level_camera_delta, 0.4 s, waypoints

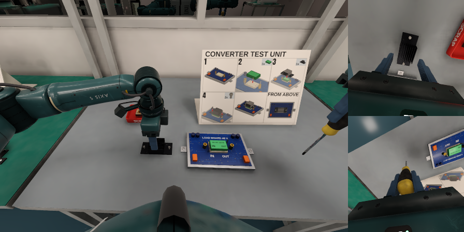R 393 224 236, 1 100 -1, -98 1 20, 29. L -62 381 302, 0 100 0, 3 0 100, 66. Base. Head 0 43. Camera 1250, 0 68 73, 100 0 0

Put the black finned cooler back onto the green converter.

R500500500500500500471 L498510501500500500500 B500500500
